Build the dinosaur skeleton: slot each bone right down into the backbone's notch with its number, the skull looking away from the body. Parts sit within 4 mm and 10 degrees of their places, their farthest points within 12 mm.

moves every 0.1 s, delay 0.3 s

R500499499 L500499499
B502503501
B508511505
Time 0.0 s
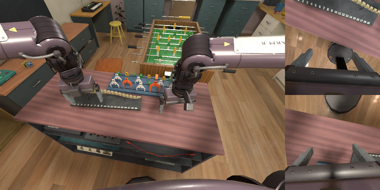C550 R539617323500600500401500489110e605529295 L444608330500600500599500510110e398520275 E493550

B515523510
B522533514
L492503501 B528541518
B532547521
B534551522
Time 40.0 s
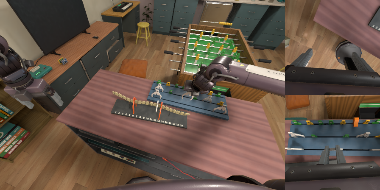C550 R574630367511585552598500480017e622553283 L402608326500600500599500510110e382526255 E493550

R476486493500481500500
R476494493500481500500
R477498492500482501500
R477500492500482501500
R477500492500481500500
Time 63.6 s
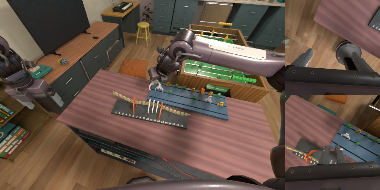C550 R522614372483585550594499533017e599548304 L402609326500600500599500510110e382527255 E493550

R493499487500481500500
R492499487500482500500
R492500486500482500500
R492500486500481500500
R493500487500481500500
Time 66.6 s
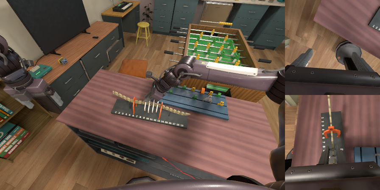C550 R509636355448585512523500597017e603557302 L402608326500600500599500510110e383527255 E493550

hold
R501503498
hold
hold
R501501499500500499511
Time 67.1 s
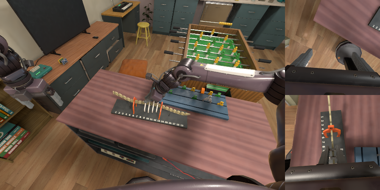C550 R509638355448585512523500597017e603558302 L402608326500600500599500510110e382527255 E493550

R501500499500500499515
hold
hold
hold
hold
hold
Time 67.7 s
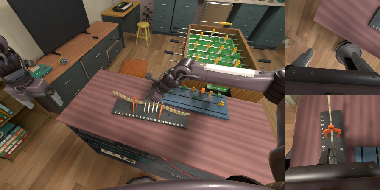C550 R509638355449585512523500597017e603558302 L402608326500600500599500510110e383527255 E493550

R500498498
R500493499
R501487499500501500500
R502482500500504501500
R503480502500507501500e503489499
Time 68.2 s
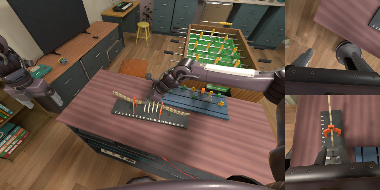C550 R509638354449585512523500597032e603558302 L402608326500600500599500510110e383527255 E493550

R506485506500512500500e502494500
R508492510500516500500e502500499
R509499512500518500500
R510499514500518500500
R510499514500518500500
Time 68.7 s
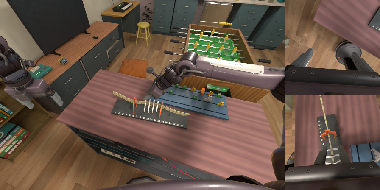C550 R511630357451585520537500593032e605555301 L402608326500600500599500510110e382527255 E493550

R510499514500518500500
R510499514500518500500
R511499514501518500500
R511500514501518500500
R510500513500518500500
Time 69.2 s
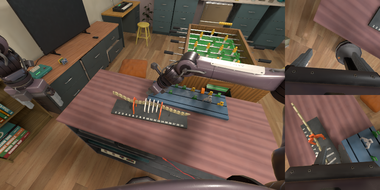C550 R516630365460585535566500575032e605556300 L402608326500600500599500510110e382527255 E493550

R510499513500518500500
R511499514500518500500
R511499514500518500500
R510499514500518500500
R510500513500518499500
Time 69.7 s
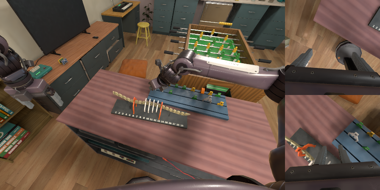C550 R521630373475585547588500548032e603557302 L402608326500600500599500510110e382527255 E493550

R511500513500518499500e482497510
R511499513501518500500
R511500514501518500500
R510505513500518500500
R511510513500518500500
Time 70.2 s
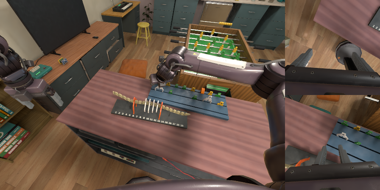C550 R527630381493585552599500514032e596557307 L402608326500600500599500510110e383527255 E493550

R510514512500518500500
R509515510500517500500
R507511506501514500500
R505506503501510500500
R503503500
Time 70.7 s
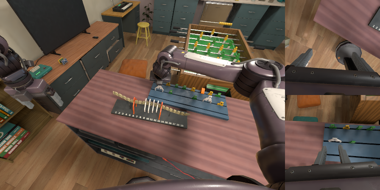C550 R532635389511585552598500480032e586559311 L402608325500600500599500510110e383527255 E493550

R501500499500501500500
hold
hold
R503506504
R504514508
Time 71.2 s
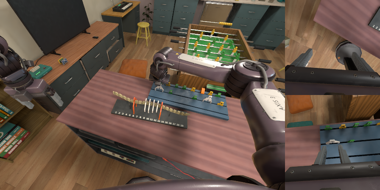C550 R534638391517585550595500468032e581561313 L402608325500600500599500510110e383527255 E493550

R505521511
R505523514
R505521512
R504516509500499500468
R504510504
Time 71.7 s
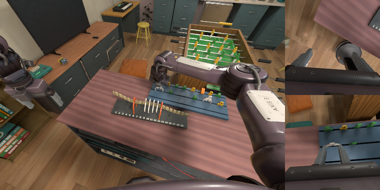C550 R535645395517585550595500468032e578564313 L402608325500600500599500510110e383527255 E493550

R503504502
hold
hold
hold
hold
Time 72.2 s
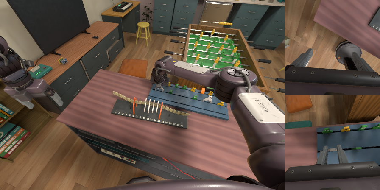C550 R536652399517585550595499469018e575568313 L402608325500600500599500510110e383527255 E493550

hold
R501493498
R501485498
R500473498
R500463497500498501500
R498457494500492500500
R495455490500486500500
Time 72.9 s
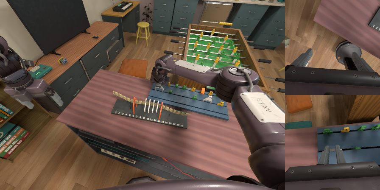C550 R536649399517585550595500469017e576566313 L402608325500600500599500510110e383527255 E493550

R491456486500483500500
R489458483500482500500e518480495
R488466481500482500500e516482494
R487476480499481500500
R487488481499481500500
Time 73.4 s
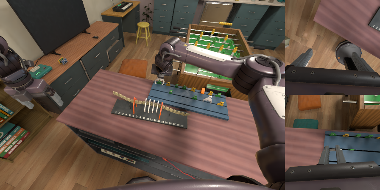C550 R533626396507585553599500487017e585556311 L402608325500600500599500510110e382527255 E493550

R487496481500481501500
R487499481500481501500
R487499481500481500500
R487500480500482500500
R487500480500482501500
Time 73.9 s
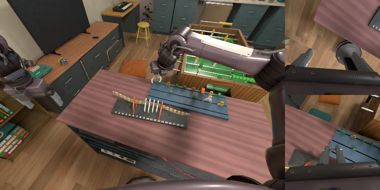C550 R526615386488585552597500523017e595550307 L402608326500600500599500510110e383527255 E493550

R487499481500481500500
R487499481500481500500
R487499480500481501500
R488499480500481501500
R488499480500482500500
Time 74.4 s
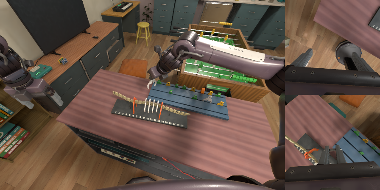C550 R518615376471585544583500556017e601551304 L402608326500600500599500510110e382527255 E493550

R487499480500482500500
R486500480500481500500
R487500481500481500500
R489499482500481500500
R491499484500482500500
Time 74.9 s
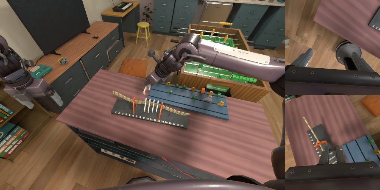C550 R510615365457585531558500581017e603551302 L402608326500600500599500510110e382527255 E493550

R494499488500486500500e495495503
R496499492500490500500 Le503496504
R498499496499494500500
R500500498
hold
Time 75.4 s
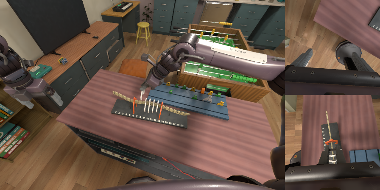C550 R504615357449585515528500596017e601550303 L402607326500600500599500510110e383526255 E493550

hold
R502505499
R502514499501501501500
R502525499
R501532499
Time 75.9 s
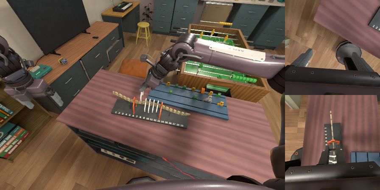C550 R503616356448585512523501597017e600549304 L402608326500600500599500510110e383526255 E493550

R501530499
R501523499
R501515499
R501511499
R501509499
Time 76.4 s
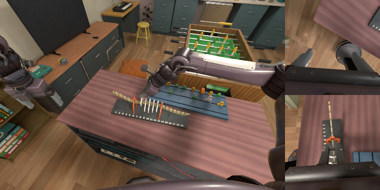C550 R503629356448584512523500597017e600555304 L402608326500600500599500510110e383526255 E493550

R501507499
R502506499
R503506498
R502507499
R501506499
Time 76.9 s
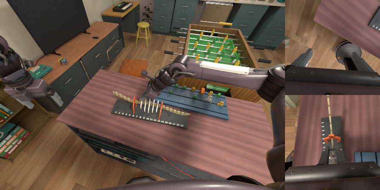C550 R503635356447584513523500597017e599558305 L402608326500600500599500510110e383526255 E493550

R501508499500500499500
R501507499
hold
hold
hold
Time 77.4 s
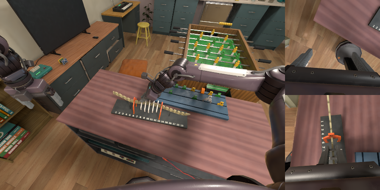C550 R503639356447584513523500597017e599560305 L402608326500600500599500510110e383526255 E493550

R501501499500500500511
R501500499500500500515
hold
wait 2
R500497499
R501492498
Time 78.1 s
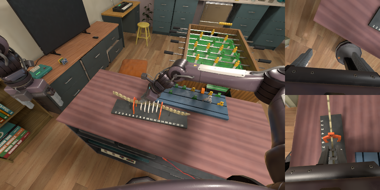C550 R504640356448584513523500597025e599560305 L402608326500600500599500510110e383526255 E493550

R502487498
R505481500500503500500
R511479501500507500500
R522485501500512500500
R531493502500516500500
